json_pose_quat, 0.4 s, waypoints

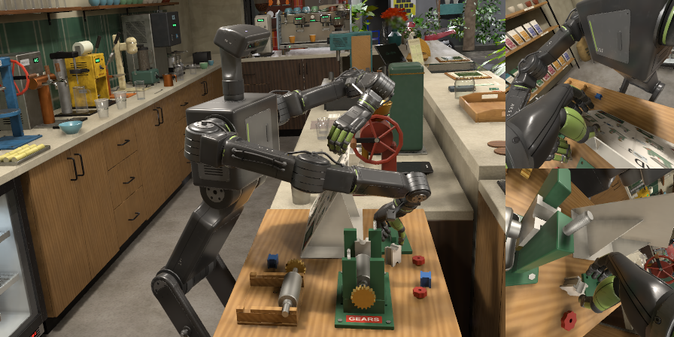R 492 40 80, 10 29 -95, -95 32 0, 42, tips 14 18 124, 21 75 126, 4 76 125, -12 76 122, -27 78 109. L 303 133 321, -32 8 -95, 36 93 -4, 33, tips 15 -22 124, 21 -70 125, 4 -71 125, -13 -71 122, -27 -73 109. Base. Camera 885 -1451 767, -47 84 -28, 88 47 -7
{"right": {"position": [0.492, 0.040, 0.080], "rotation": [0.126, -0.576, 0.803, 0.088], "gripper": 0.042, "thumb": [0.014, 0.018, 0.124], "index": [0.021, 0.075, 0.126], "middle": [0.004, 0.076, 0.125], "ring": [-0.012, 0.076, 0.122], "little": [-0.027, 0.078, 0.109]}, "left": {"position": [0.303, 0.133, 0.321], "rotation": [0.165, -0.186, -0.968, -0.010], "gripper": 0.033, "thumb": [0.015, -0.022, 0.124], "index": [0.021, -0.070, 0.125], "middle": [0.004, -0.071, 0.125], "ring": [-0.013, -0.071, 0.122], "little": [-0.027, -0.073, 0.109]}, "base": [0.000, 0.000, 0.000]}

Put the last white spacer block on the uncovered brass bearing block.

{"right": {"position": [0.492, 0.039, 0.041], "thumb": [0.015, 0.018, 0.124], "index": [0.021, 0.075, 0.125], "middle": [0.004, 0.075, 0.126], "ring": [-0.012, 0.077, 0.122], "little": [-0.028, 0.078, 0.110]}, "left": {"position": [0.302, 0.132, 0.321], "thumb": [0.015, -0.023, 0.124], "little": [-0.027, -0.074, 0.109]}}
